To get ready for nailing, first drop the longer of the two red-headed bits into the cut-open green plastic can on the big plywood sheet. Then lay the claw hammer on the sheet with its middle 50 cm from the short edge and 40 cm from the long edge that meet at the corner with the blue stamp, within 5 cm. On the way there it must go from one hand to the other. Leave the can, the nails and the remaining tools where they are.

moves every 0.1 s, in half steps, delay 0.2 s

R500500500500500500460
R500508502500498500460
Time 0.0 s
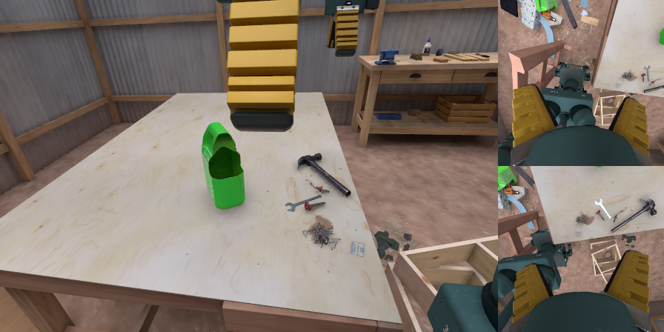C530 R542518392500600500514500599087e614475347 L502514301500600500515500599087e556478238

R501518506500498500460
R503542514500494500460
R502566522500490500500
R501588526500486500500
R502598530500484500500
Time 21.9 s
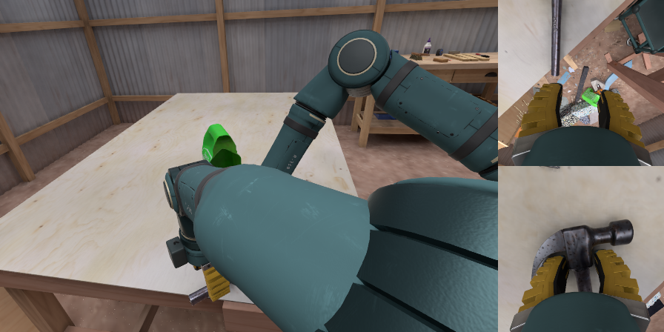C530 R508638372519597512552500415040e547522376 L476603330500600500553500415051e516525262

R482428489498500502500
R497416496492498512500
R514422508486500521500 L502500500
R525434515481500530500 L505506507
R530444519480500532500 L510510518
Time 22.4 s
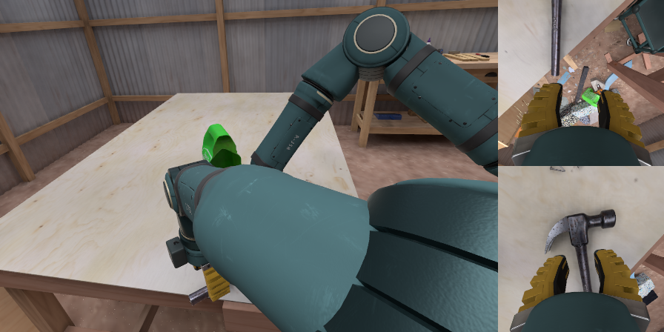C530 R504623370513599509553500415040e552515375 L476603330500600500553500415051e516525262

R532446520478500535500 L519520535
R531448521478500533500 L526528552
R531450521478500533500 L535538566
R531450521478500533500 L541544575
R530452519478500533500 L544544579
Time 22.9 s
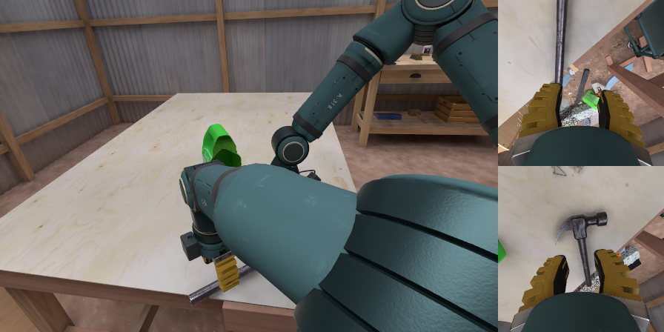C530 R512608374485598491553500415040e576501380 L480608339500600500553500415051e517528267

R526456517481500530500 L542542579
R519468513486500521500 L539540572
R512482508490500512500 L532534559
R504492501495500507500 L522524540
L513516526
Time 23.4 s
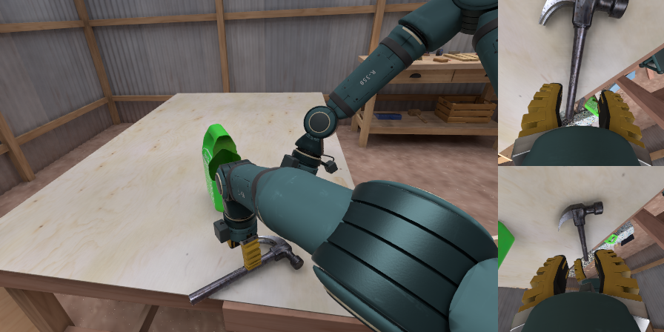C530 R518598379462589477552500415040e599498383 L491618358500600500553500415051e523541285

R500500500 L506506511
L503504504
hold
hold
hold
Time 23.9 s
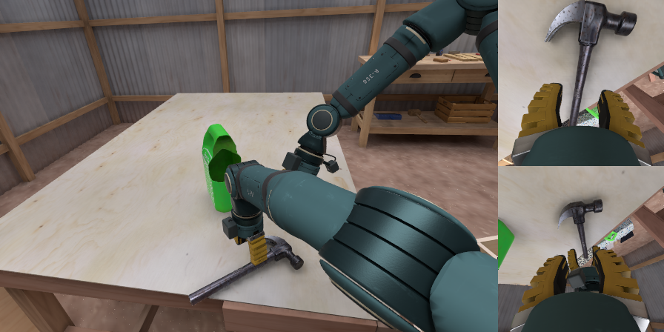C530 R519597379460588476552500415040e602498383 L493622363500600500553500415051e527546290

L498510500
L498524500
L498544500500502500500
L498558500
L498562500
L498552500
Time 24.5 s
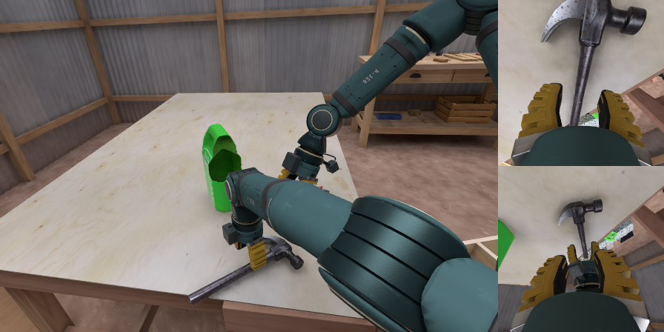C530 R519597379460588476552500415040e602498384 L493628363500600500552500414051e527549291

L500540500
L500528500
L500514500
hold
hold
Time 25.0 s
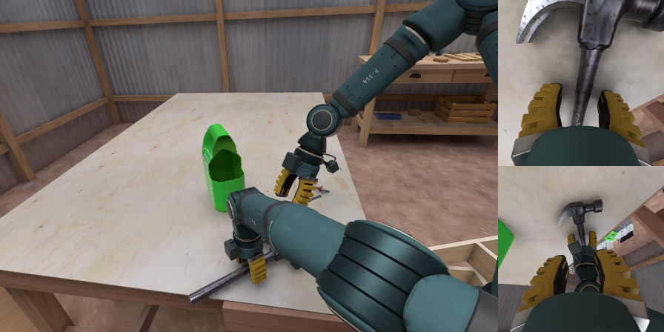C530 R519597379460588476552500415040e602498384 L493639363500600500552500414051e528558293

L500500500500500500460
L500500500500500500460
L500500500500500500460
hold
L500500500500500500460
L500500500500500500480
hold
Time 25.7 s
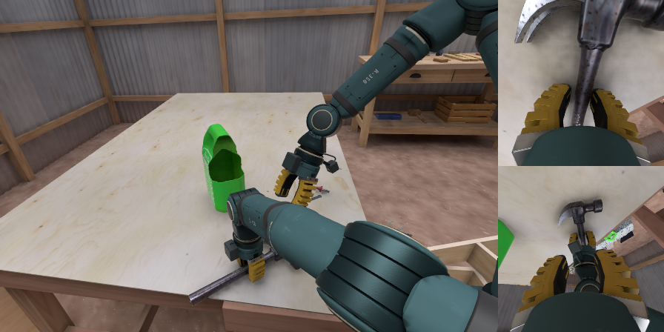C530 R519597379460588476552500415040e602498384 L493639363500600500552500414021e528558293

hold
hold
hold
L500498500502500498500
L500492500505500493500
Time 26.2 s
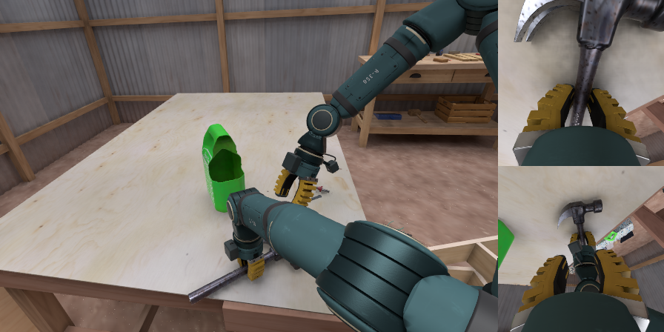C530 R519597379460588476552500415040e602498384 L493639363500600500552500414020e528558293

L500484500509500486500
L500474500512500479500
L500468500515500473500
L498466500517500470500
L498464500519500470500
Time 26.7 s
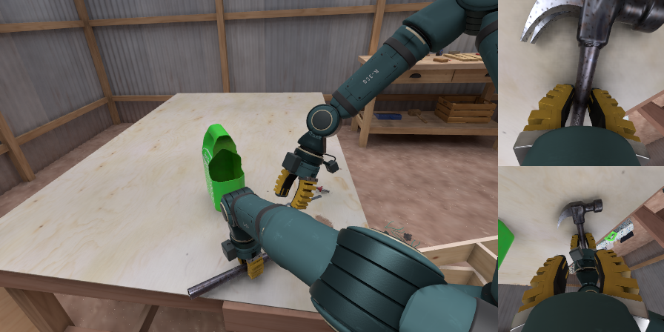C530 R519597379460588476552500415040e602498384 L493636363509599506552500414020e525558290

L500462500519500470500
L507456505520500468500
L518448511520498468500
L525444515519498470500
L527444513515498475500
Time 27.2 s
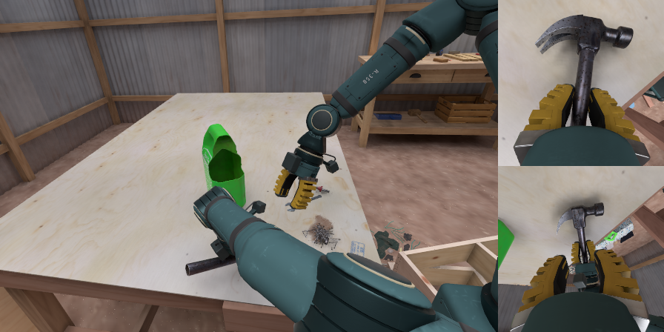C530 R519597379460588476552500415040e602498384 L494627364534592520551500414019e520560284

L520458510511500482500
L514472508508500486500
L509486504
hold
L500494498503500495500
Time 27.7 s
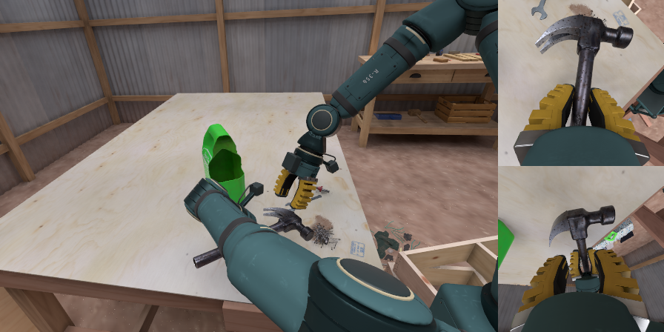C530 R519597379460588476552500415040e602498384 L499616367550581530552500415019e518558282

hold
L500496498503500495500
hold
R500502500
R498508498
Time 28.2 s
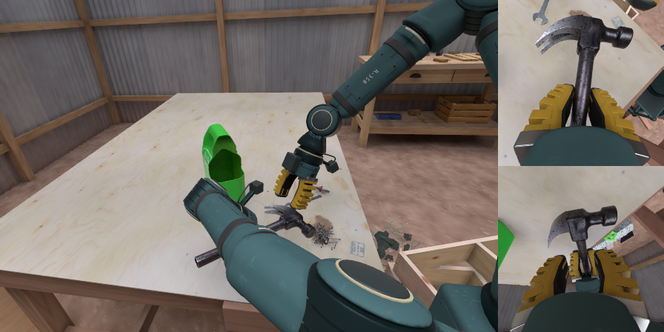C530 R519597379460588476552500415040e602498384 L500616367551580531552500415019e518558281

R493520495498498502500e498522521
R489538494496498503500e495542538
R484552493497500505500e490554545
R479554488e479554541
R477552484 L500496498503500495500
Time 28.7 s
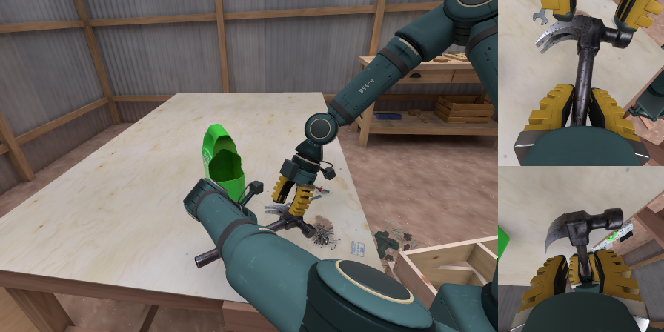C530 R517603378459587474553500415040e601503388 L500616367551580531552500415019e518558281

R483544487
R493534493
R505518503
R512508508 L502496500
hold
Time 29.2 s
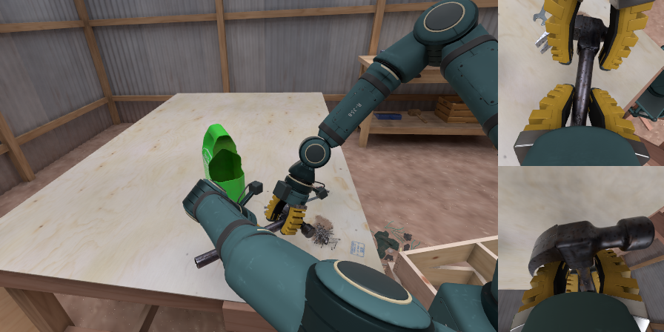C530 R513614375458587474553500415040e594513394 L499616367551580532552500415019e518558281

R505500503
L495496497
R504500501500500500461
hold
hold
hold
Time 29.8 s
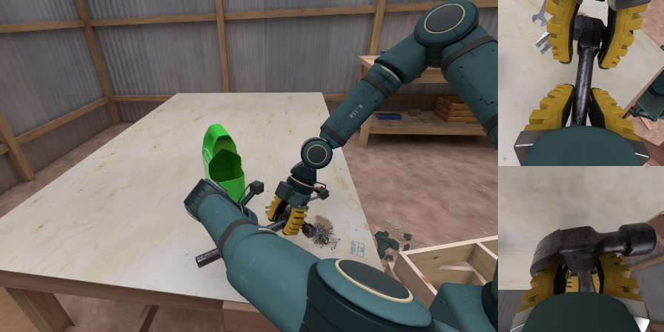C530 R514615376458587474554500416040e595513395 L500616367551580531552500414019e518559282

hold
hold
hold
hold
L502496500502500500539
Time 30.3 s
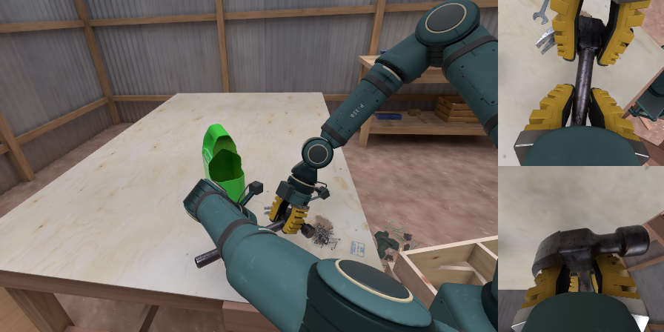C530 R515615376458587474553500415030e595513395 L499616367551580531553500415018e518559282

hold
hold
hold
hold
hold
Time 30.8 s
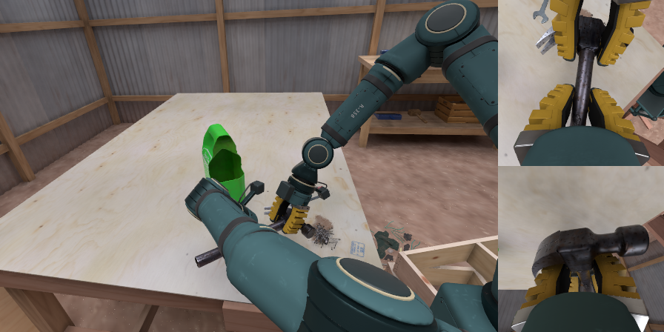C530 R515615377458587474553501415030e595513395 L500616367550581531553500415019e518558281

L500502498500500498500
L500502498
L500496498
L495484497
L490460492
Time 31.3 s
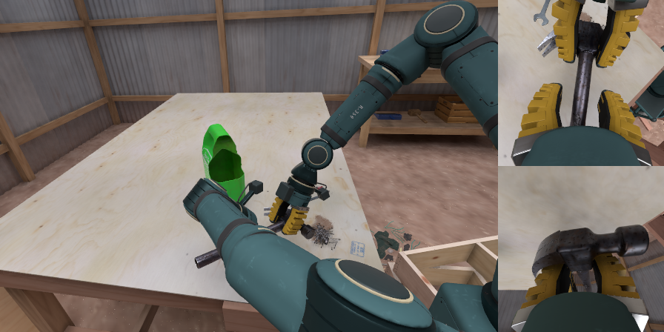C530 R515615376458587474553500415030e595514395 L500616367551580532553500415052e518558281

L485436485
R505496503 L486424468497496505500e477444458
R514496509 L493432444492488510500
R530498519500504500500 L500438425486484513500
R553500532500512500500 L505450409485480515500
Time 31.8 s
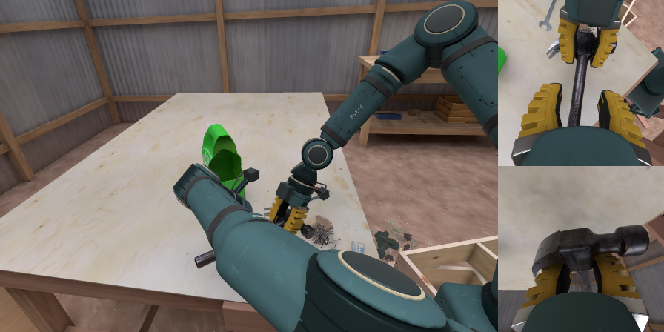C530 R515615377458587474553500415030e595514395 L497604364550581532554500416052e516551277

R575508549500520500500 L509454398483476518500
R585512561500528498500e577496497 L512456394481476518500
R593516567500536498500 L512454394479476518500
R591516570500538498500 L511456398481476518500
R592516572500538498500 L509456398481476518500
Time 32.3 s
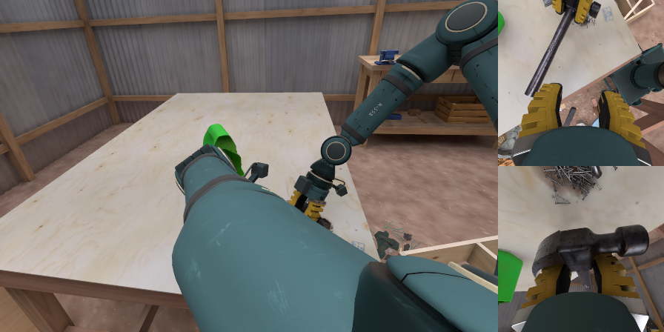C530 R529617387455587479542500409030e609513395 L498591340532591528569498427052e513523251

R584514573502538498500 L508460407483480516500
R577512583502538498500 L507466421484482513500
R567506593500538498500 L505476442488486511500
R550502600500540498500 L504486467493492505500
R525498605500540498500 L502494487496498503500
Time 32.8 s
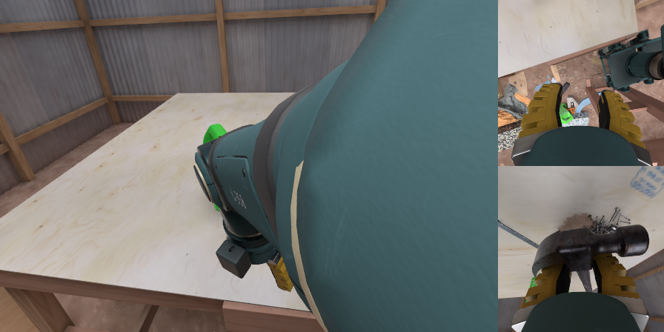C530 R551622406451587496508500400030e626513393 L501580315513598518582500443052e525500235

R494494607502538498500
R463492601502538498500e447510521 L500500500
R436494590502536498500e421510524
R415498574500532500500
R399502558500530500500
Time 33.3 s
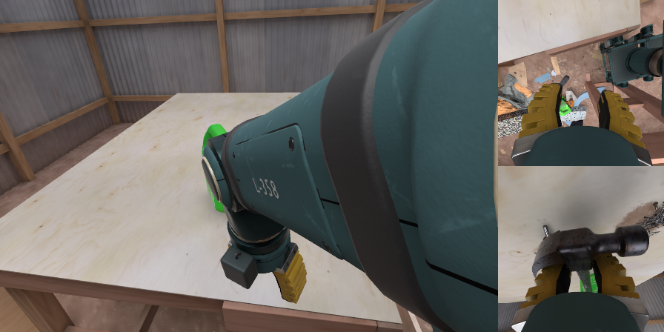C530 R555623433454588513473500404030e625517395 L501578311509598515584500446052e528497232

R391504546502528498500
R385506537502526498500
R387510526502524500500
R388514522500522500500
R396520518500520500500
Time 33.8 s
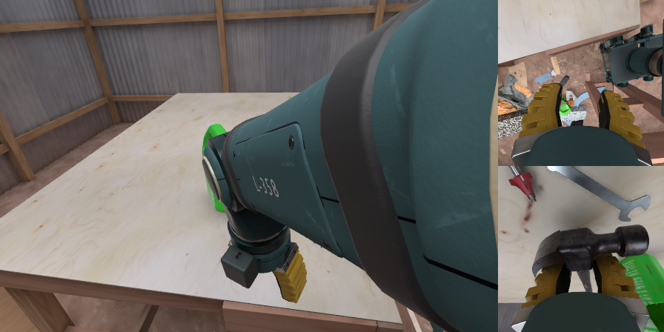C530 R531625449460588524448500415030e597522400 L501579311509598515584500446052e528497233

R415530513502516500500
R450536506502508500500
R484534499
R500528498500500500500
R499520496
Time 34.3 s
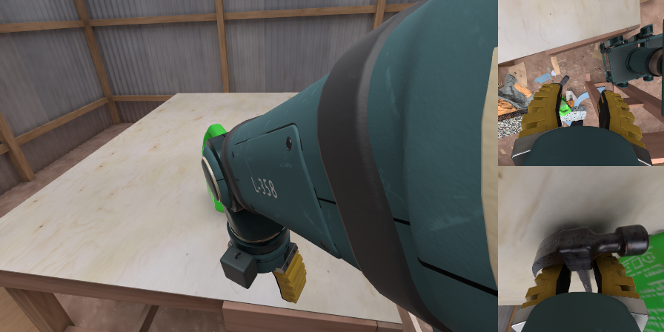C530 R508633453464588530435500424030e574533398 L501579311509598515584500446052e528497233

hold
R500502498
L500500500
hold
hold
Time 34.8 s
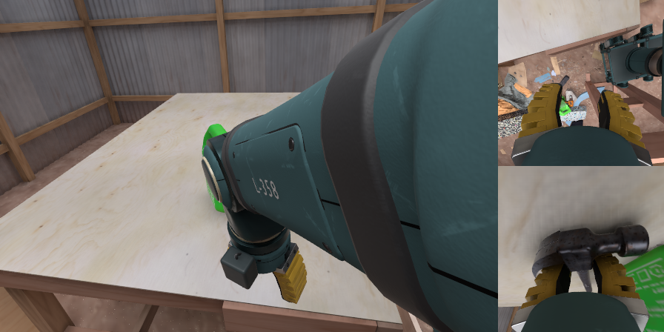C530 R508638453465588531435500424030e572536399 L501578311509598515584500446052e528497233

R500502498500500500513
hold
hold
hold
hold
R495496505
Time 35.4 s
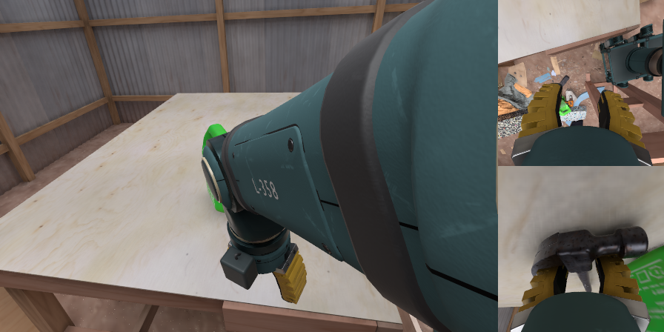C530 R508638453465588531435501424040e572536399 L501579311509598515584500446052e528497232

R488492511
R491472508
R502448500
R513420491
R523410481
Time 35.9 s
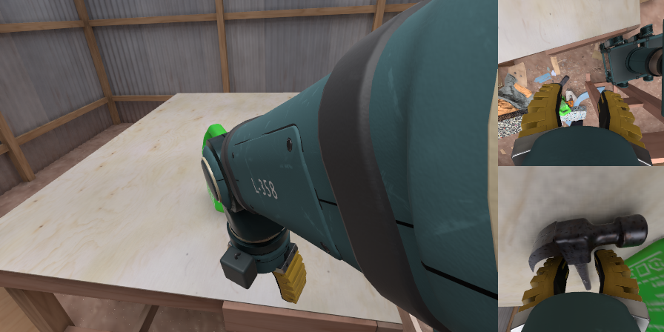C530 R506634454465588531435500424040e572536399 L501579311509598515584500446052e528497232

R530408476
R533410471
R533418469e537426468
R531428473e535434469
R522446479e528454476
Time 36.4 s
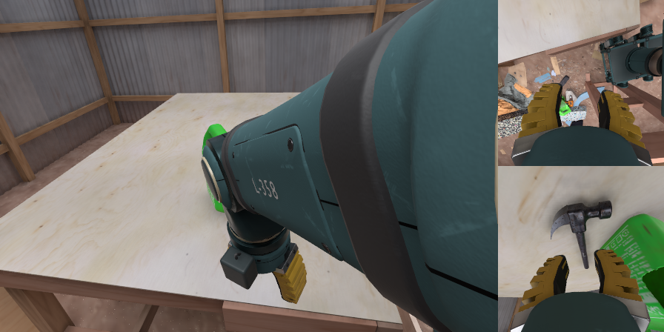C530 R513611449464588531435500424040e580517394 L501578311509598515584500446052e528497233

R516464487e519472484
R507484493e511486492
Re504496497
R500500500
hold
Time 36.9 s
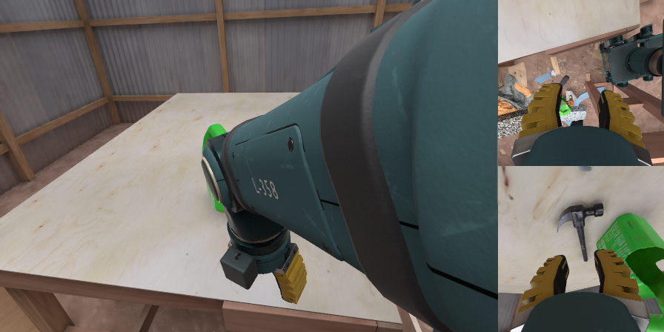C530 R518601445464588531435500424040e587506388 L501578311509598515584500446052e528497233

hold
hold
hold
hold
hold
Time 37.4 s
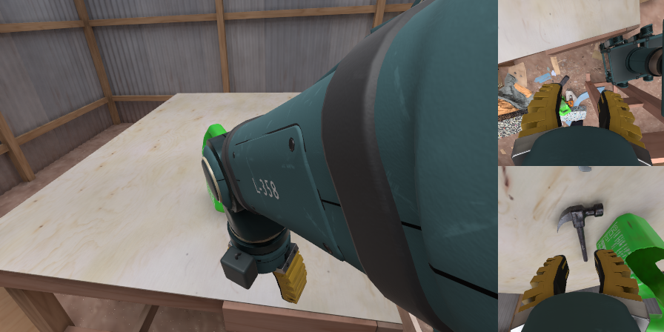C530 R518601445465588531435500424040e587506388 L501578311509598515584500446052e528497232

hold
hold
hold
hold
hold
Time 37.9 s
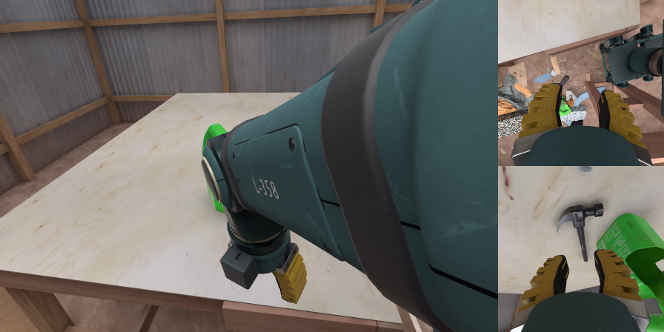C530 R518601445465588531435500424040e587506388 L501578311509598515584500446052e528497232

done
